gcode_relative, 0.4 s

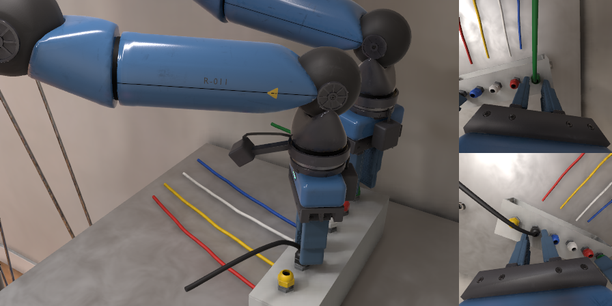R 558 -39 113, 0 1 -100, -34 94 0, 26. L 604 133 113, 0 1 -100, 64 77 1, 26. Base. Camera 615 -565 549, -26 83 -50, 95 30 0

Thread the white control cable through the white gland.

T1 G91 G1 X-0.6 Y-0.4 Z10.6
T2 G91 G1 X-0.7 Y-0.1 Z10.0
